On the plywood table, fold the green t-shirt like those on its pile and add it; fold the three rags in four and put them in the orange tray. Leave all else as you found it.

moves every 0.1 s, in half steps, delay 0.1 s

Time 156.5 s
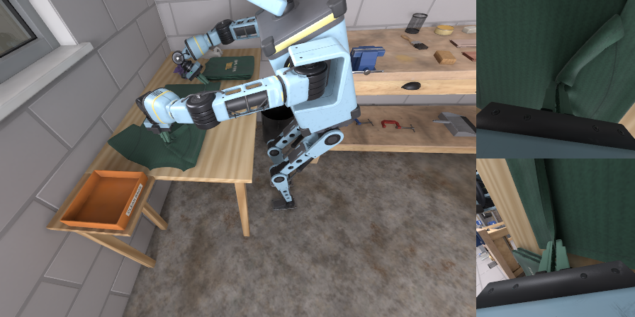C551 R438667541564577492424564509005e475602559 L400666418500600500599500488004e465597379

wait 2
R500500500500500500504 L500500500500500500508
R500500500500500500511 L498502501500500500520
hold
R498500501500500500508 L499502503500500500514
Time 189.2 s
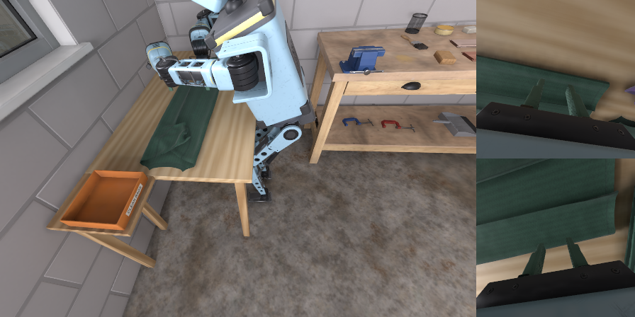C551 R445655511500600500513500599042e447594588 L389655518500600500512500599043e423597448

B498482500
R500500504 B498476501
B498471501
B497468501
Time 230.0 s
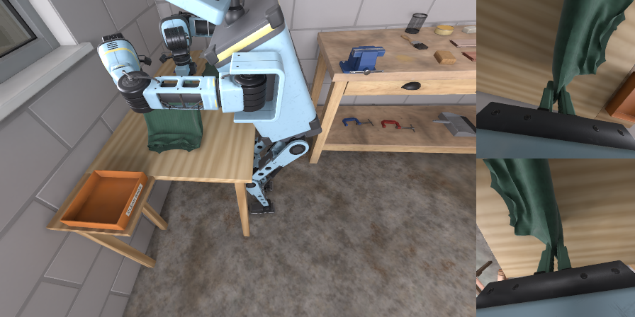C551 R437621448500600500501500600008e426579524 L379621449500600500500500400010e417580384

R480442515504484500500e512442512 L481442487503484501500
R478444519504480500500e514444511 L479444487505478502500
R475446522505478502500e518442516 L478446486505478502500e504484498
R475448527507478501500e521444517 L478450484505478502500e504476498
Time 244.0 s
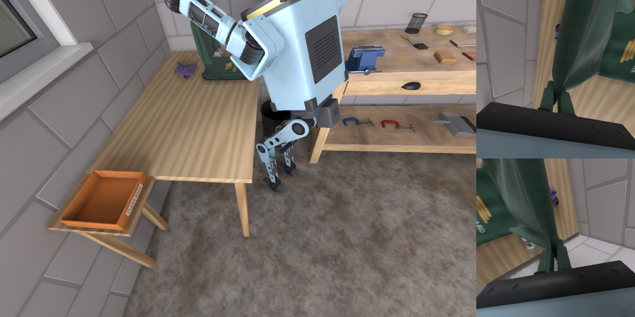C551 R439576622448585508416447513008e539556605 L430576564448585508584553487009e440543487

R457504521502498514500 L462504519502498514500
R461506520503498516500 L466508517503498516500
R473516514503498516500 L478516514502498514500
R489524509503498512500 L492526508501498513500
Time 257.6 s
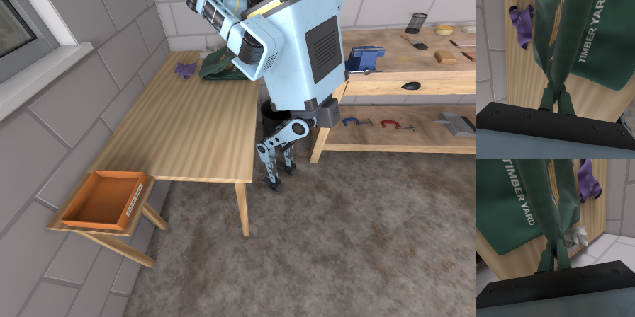C551 R489627613440580507421440509008e596582632 L482628556440580507579561491009e454553515

R535536495499500498500 L535536495
R533538496 L533538496499500498500
R530536500499500498500 L531538497501500497500
R530538498 L530538498
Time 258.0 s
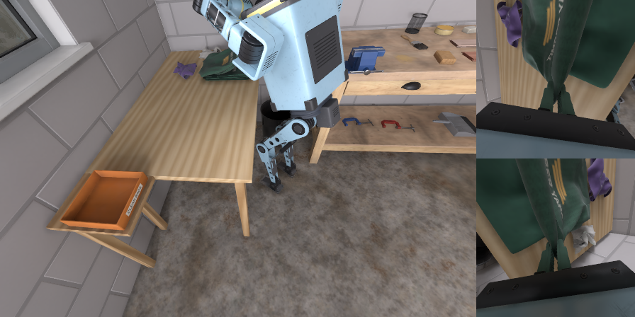C551 R496635612441581507420441509008e602585632 L490635555441580507580559491009e459557521

R529540496501500497500 L529540496499500498500
R527542497 L527540497
R525542498e518510496 L525542498499500498500
R523542498 L523542498
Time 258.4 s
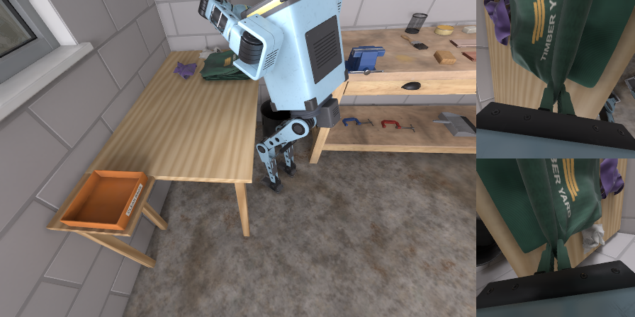C551 R502644612442581507419442509008e607589631 L495644555442581506581558491009e463563527

R520538500499500498500 L521538497e509538516
R515532500 L516532497
R511524500 L512524497499500498500
R506516499 L508516499
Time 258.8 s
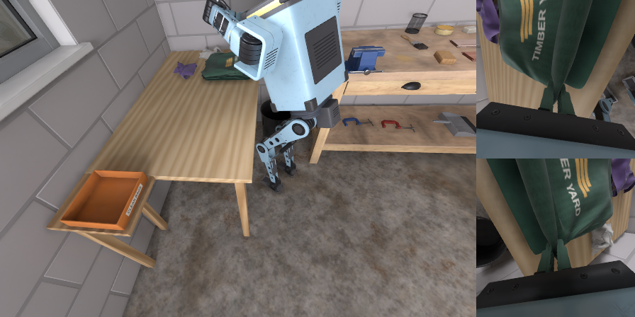C551 R506652612443582507419443509008e610592630 L499652554442581506581558491009e466571530

R504510500
hold
L500500500
hold
R500500500
hold
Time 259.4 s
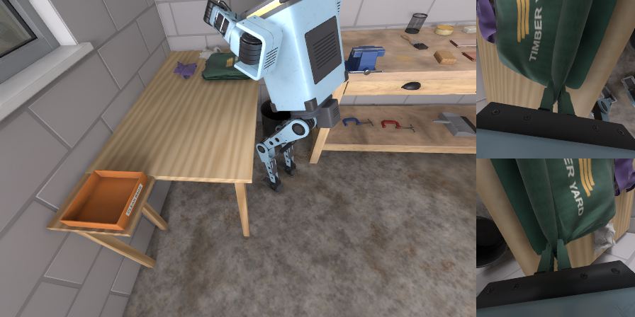C551 R507653612443582507419443509008e611593630 L500654554443582506581558491009e467573531

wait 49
Le495508498
Le485526496
Le482536495
Le487538495
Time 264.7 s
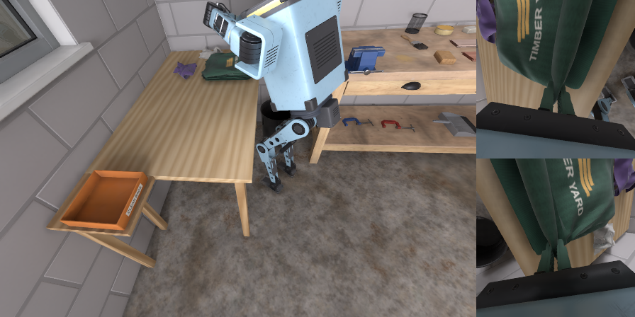C551 R507654612443582506419443509008e611592630 L500654554443582506581557490009e466575531

R500500500502502504500 L500502500502500504500
R500508500501502506500 L500508500501500508500
R503514501500500511500 L501512502501500513500
R502512504502500514500 L501512502502500514500
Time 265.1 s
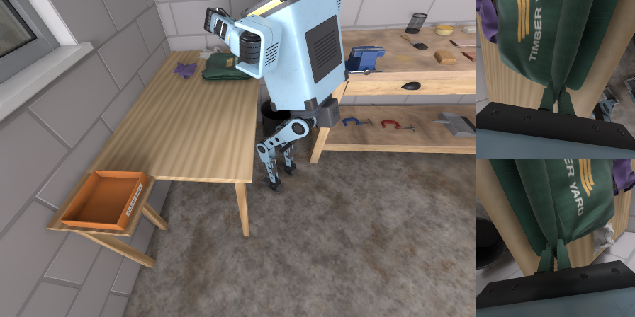C551 R507654612440580507421440510008e612593630 L500655554440579507579561491009e465580531

R502512504502500514500 L501512502501502513500e521518513
R499510503501500513500 L500510500500500511500e512526508
R500508500500500511500 L500508500501500508500e509526505
R500502500501500508526 L501504502502500505525e505520502
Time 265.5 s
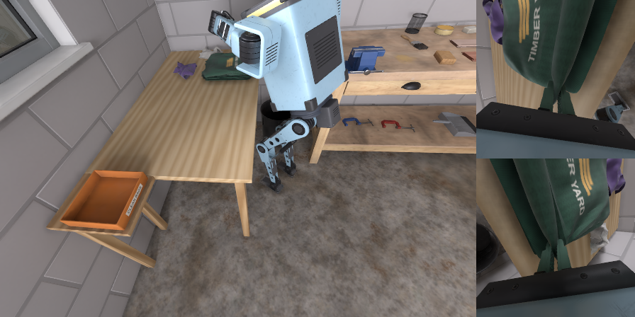C551 R507657612433574508427432509008e616596628 L500657554433574507573568491009e469584533

L500502500502500504500e503514501
R501498502 L500498500
hold
R500498500
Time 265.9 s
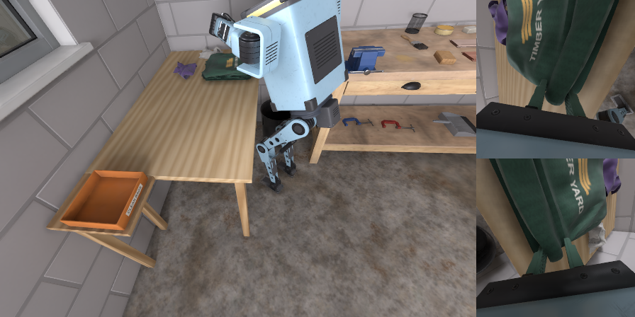C551 R507657612431572508428431508034e617597628 L500657555431572508571570492034e470586534

hold
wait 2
R513496499499500498500 L514498498499500498500e502518499
R525490498498500496503 L529492496498500496503e504530500
R537480495499500494500 L537482495499500492500e507524501
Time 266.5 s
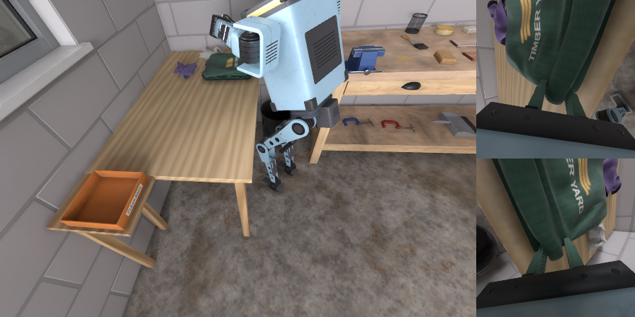C551 R509656612432573508428431509034e618596628 L502656554431572508572569492034e470588533

R541474495500500489500 L540472496499500487500e505508502
R534464498498500481500 L534462498498500481500e497484499
R525458498496500476503 L525456498498500477503e484458494
R511454495497500473500 L512454497498500475500e468444486
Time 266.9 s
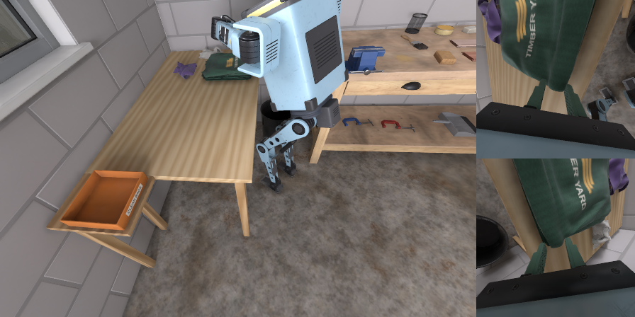C551 R517650611440579507421439509040e624592626 L510650554440580507579561491040e471589534

R501454493496500471500 L500454496497500473500e462442478
R490456491497500473500 L488456492495500474500e451442467
R478458490498500475500 L478458490495500474500e445446459
R470464487496500476500 L470464487496500476500e441450451
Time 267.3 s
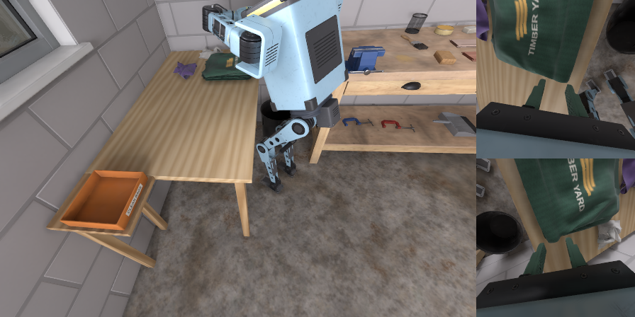C551 R516640610456590505411456510040e616585629 L509640552457590505589544490040e463577529

R465466485497500477500 L465466485497500479500e444452446
R465470485499500483500 L466472487499500483500e449468448
R468478488499500487500 L471480489499500487500e455492457
R477486493498500490500 L477486493498500490500e468500468
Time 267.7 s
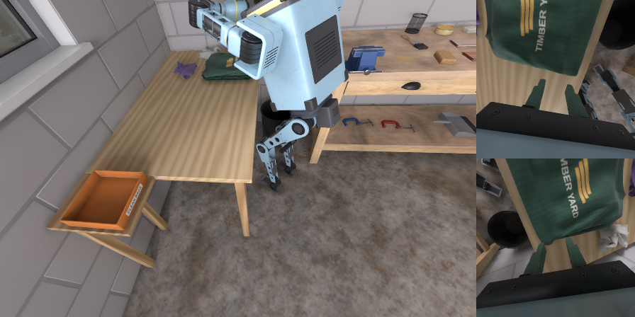C551 R509633606471596504405470511040e600580632 L502633549471595504595530489040e450568518

R483490496499500494500 L482490495e480500478
R492496497 L490496498499500498500
L497498499
hold
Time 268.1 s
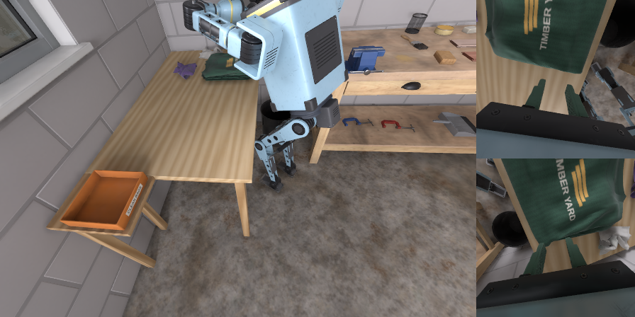C551 R506631606474597503404474511040e593578632 L499632548474597503596526488040e445568513

hold
hold
B500503505
B501508514
B501514525
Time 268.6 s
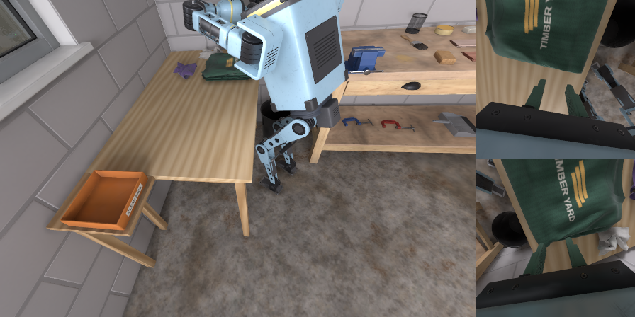C551 R505631605474597503404474510040e592578632 L499632547474596503596526489040e445568512

B501519535
B501524544
B501528551
B501531557
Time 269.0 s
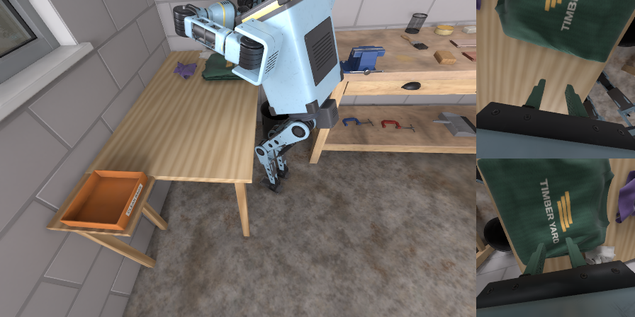C551 R486631591474597500403474500040e573578629 L486632534474597500597526500040e438568495

B501534562
B501535566
B501536567
B501536567
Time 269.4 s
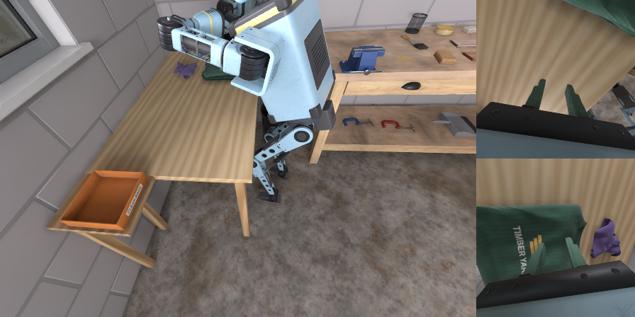C551 R458631565475597495405474481040e538578619 L469632508474597495595526519040e430568463

B501536566
B501534562
B501531557
B501527550
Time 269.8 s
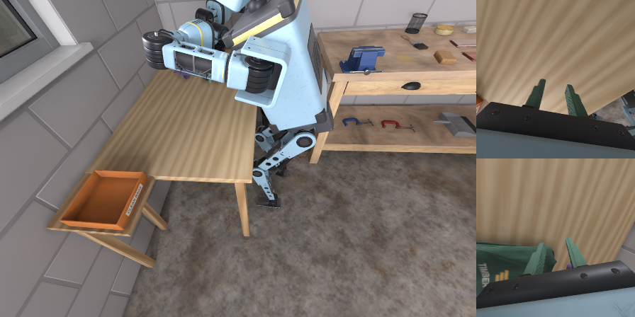C551 R436631532476597490411474463040e503578600 L458632479476597490589526536040e428568426

B501523544
B501518535
B501513525
B500508514
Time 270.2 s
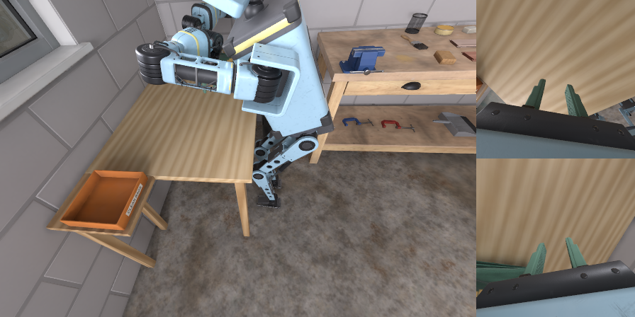C551 R425631510478597488416474453040e481578584 L454632460477597488584526547040e430568401

hold
hold
hold
hold
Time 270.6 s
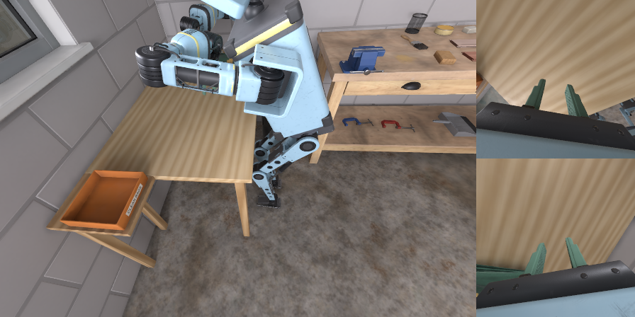C551 R425631508478597487416474452040e478578581 L454632458477597487584526548040e431568397

hold
hold
R500500500
hold
hold
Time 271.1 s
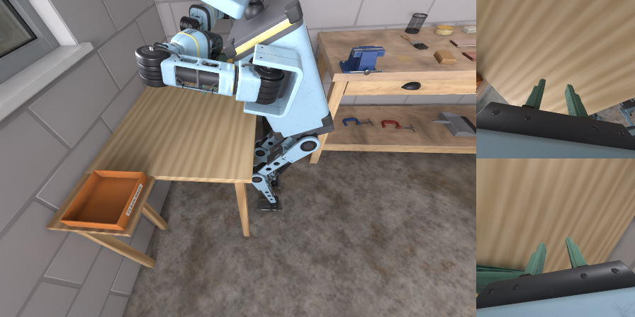C551 R424631508478597487416474452040e478578581 L453632458477597487584526548040e431568397

R496506517499508498500
R491512534500516496500
R487518554499524494500
R485520566499530494497
R485522570499532494500
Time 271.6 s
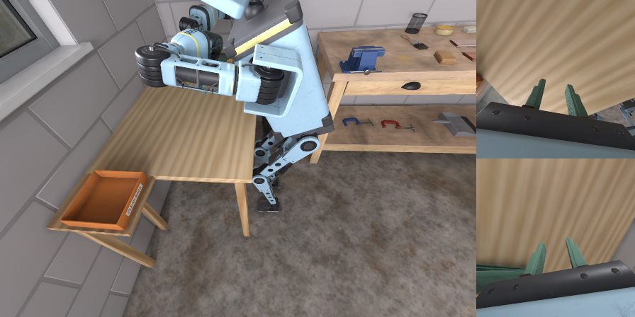C551 R423634514479597489411476461040e481580583 L453632458477597487584526548040e431568397

R483522571501532493500
R481524572500532491500
R482524569499532492500
R483524571499532494500e515502509
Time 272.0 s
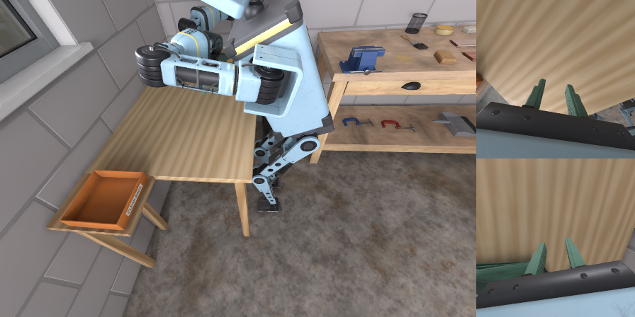C551 R419638530483598493403482483037e486582586 L453632458477597487584526548040e431568397

R483522571501532493500
R483520571501532493500
R483522571501532493497
R483524571499532494500
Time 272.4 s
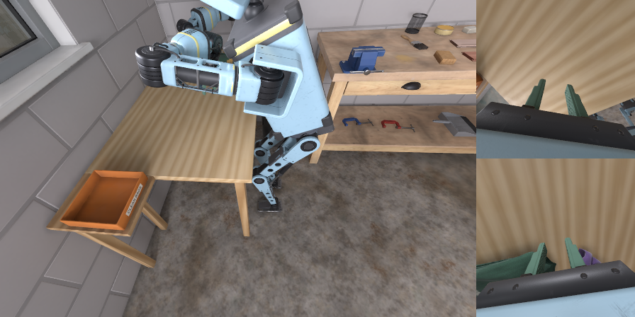C551 R415643545487599497401487507037e488583588 L453632458477597487584526548040e431568397

R482522569499532494500
R482522569499530492500
R482522569500530491500
R480522570501532493500
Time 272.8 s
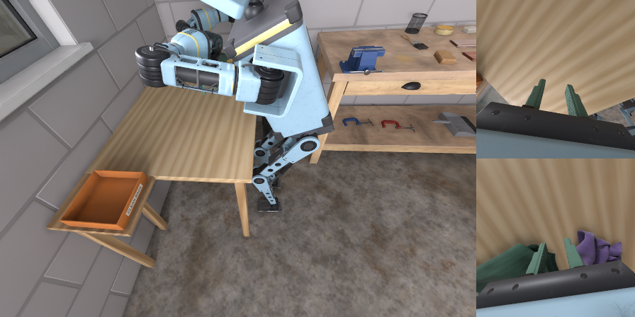C551 R411649560492600499405493531034e488585588 L453632458477597487584526548040e431568397

R482522569501532493500
R485520561499528494500e487502490
R488516551500524496500
R489512540501518497500
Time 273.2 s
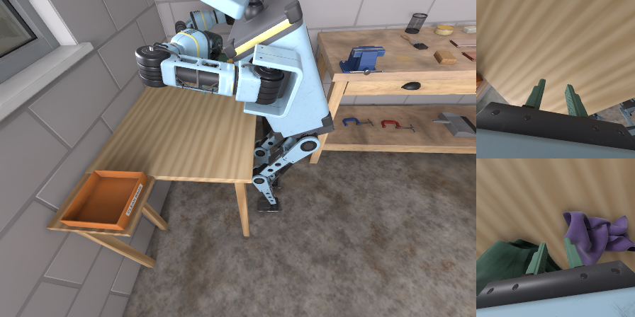C551 R408653575498600499414499551034e485587586 L453632458477597487584526548040e431568397

R494512527501512497500
R498504514
hold
hold
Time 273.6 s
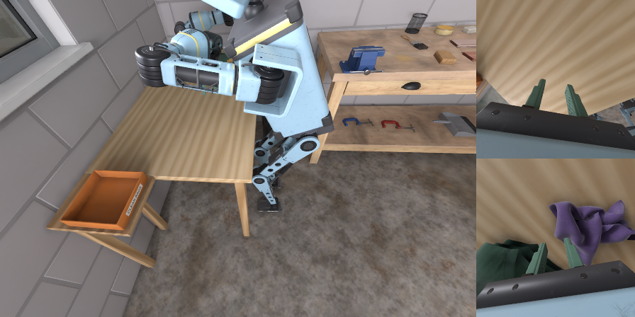C551 R406655581500600500420500559034e483588585 L453632458477597487584526548040e431568397

hold
R499508503
R499516503
R499524503
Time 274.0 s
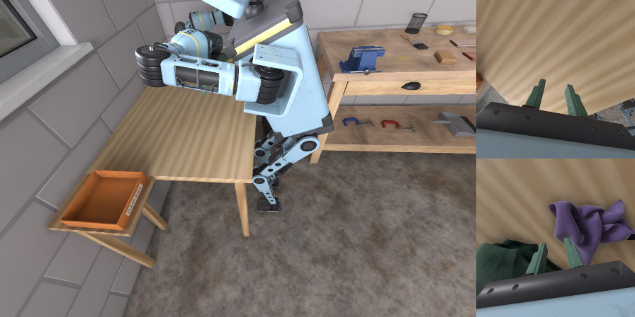C551 R406656581500600500420500559034e483588585 L453632458477597487584526548040e431568397

R499530503
R499534503
R499532503
R499530503
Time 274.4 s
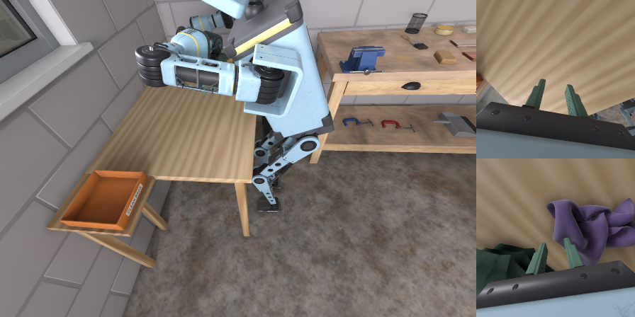C551 R406663582500600500419500559034e482591584 L453632458477597487584526548040e431568397

R501532502
R499528503500502500500
R498524501
R498518501500500500500
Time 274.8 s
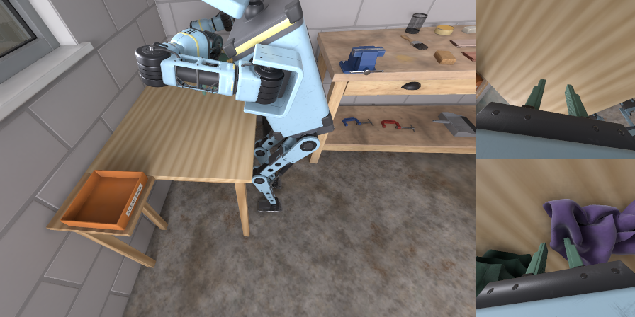C551 R406669583500600500420500560034e481594583 L453632458477597487584526548040e431568397

R500514500
hold
hold
R500506500
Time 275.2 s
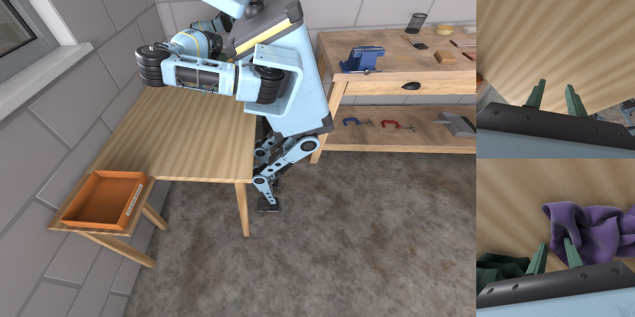C551 R406671582499600500420500560034e481595582 L454632458477597487584526548040e431568397

R500506500499500498494
hold
R500506500
hold
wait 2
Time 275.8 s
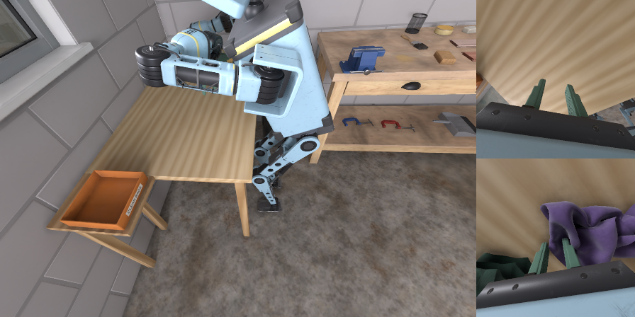C551 R405671583500600500420500560028e480595582 L454632458477597487584526548040e431568397

R500506500500500500494
hold
hold
hold
R500506500501498497496
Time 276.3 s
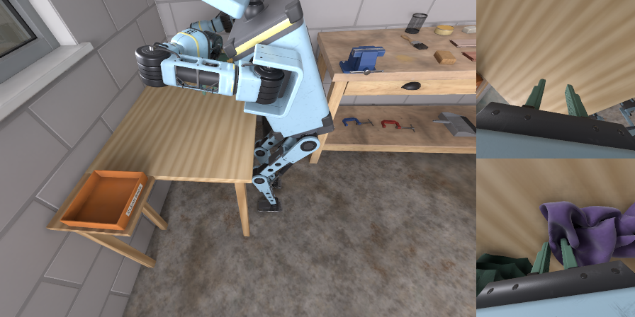C551 R405671583499600500420499560022e480595582 L453632458477597487584526548040e431568397

hold
R503506501499500498500
hold
R501506502499500498495
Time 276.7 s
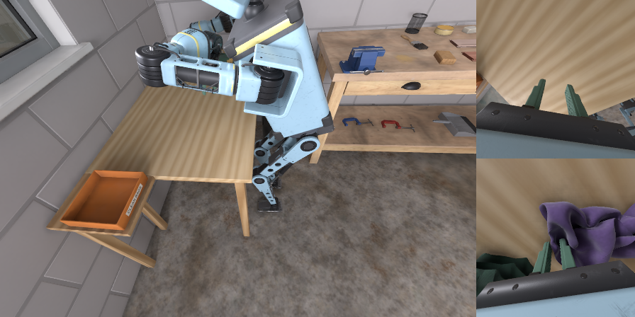C551 R405671583499600500420500560018e480595582 L453632458477597487584526548040e431568397

hold
hold
hold
R501506502502500499493
R499506503502500499493
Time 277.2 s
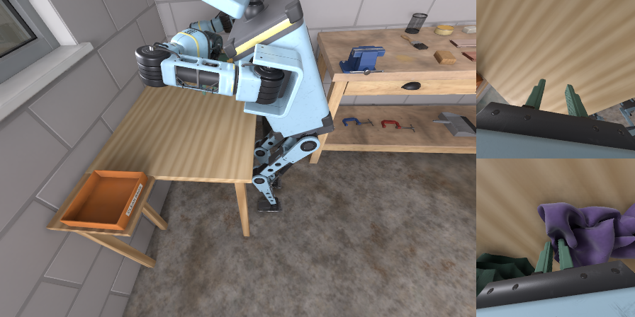C551 R405671583500600500420500560013e480595582 L453632458477597487584526548040e431568397

R499506503499500498500
hold
hold
hold
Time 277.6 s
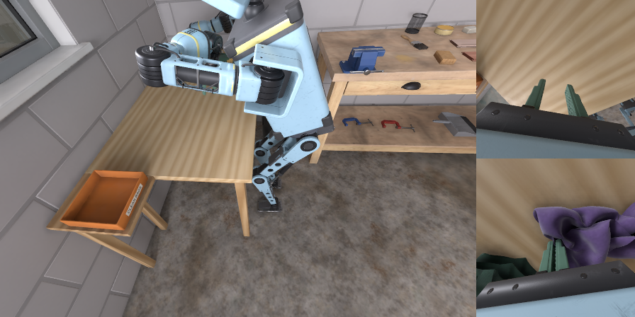C551 R404671583500600500420500560003e479595581 L454632457477597487584526548040e431568397

R496490502
R491470500
R484448498
R482434499
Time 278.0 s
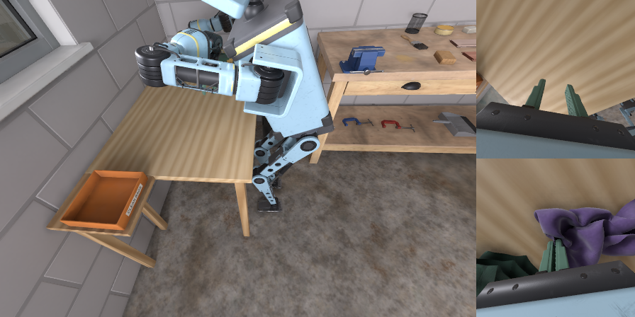C551 R403667583500600500420500560003e479594581 L453632458477597487584526548040e431568397

R479428498
R481428497
R481428497
R481428497501498502500e490462491
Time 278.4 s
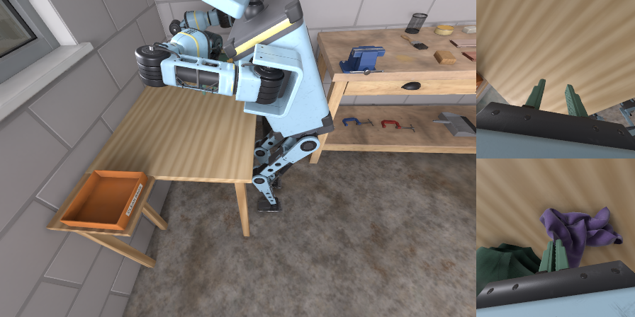C551 R399651583500600500420500560003e477588580 L453632458477597487584526548040e431568397

R480428494501496506500
R481428491500494509500
R479430487500492509500
R480432485500492509500
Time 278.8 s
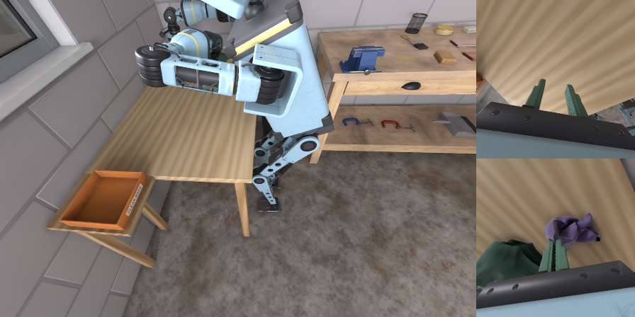C551 R395636581495600500418496557003e475581579 L453632458477597487584526548040e431568397

R479432481500492509500
R482432479500492509500
R485430476500492509500
R488432473502492510500
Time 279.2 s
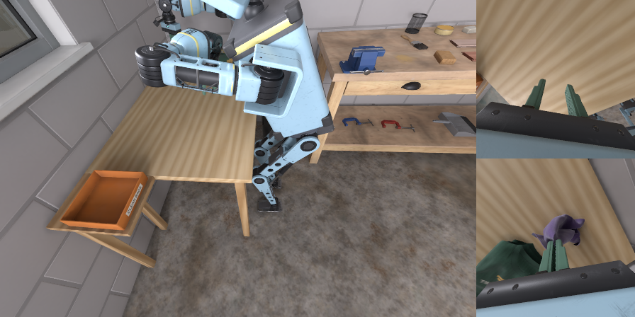C551 R391621577488599499415490552003e474575578 L453632458477597487584526548040e431568397

R492432471502492510500
R495432469500492511500
R498434466500492511500
R500436461501490513500
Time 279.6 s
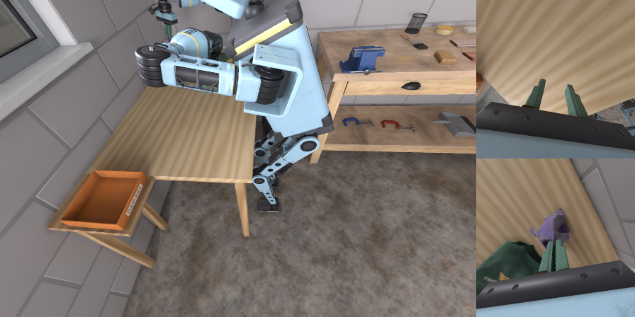C551 R389606571481598499413483546003e475570577 L453632458477597487584526548040e431568397

R500440456501490513500
R501442454503490512500
R502444451502490510500
R502446449500490511500e507472495
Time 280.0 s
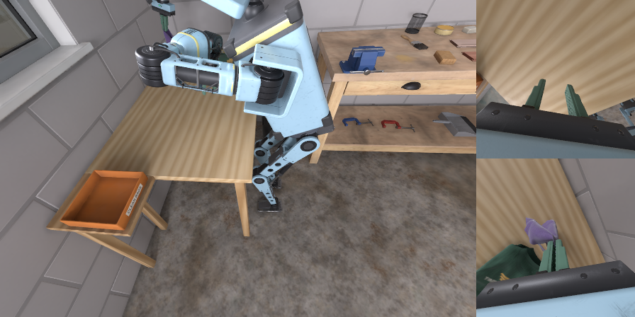C551 R389593561472596499412475539003e477565577 L453632458477597487584526548040e431568397

R503448446501492513500e505476496
R504450444503492512500e501480493
R503454442502490510500e498482490
R504458439502490510500e498484490
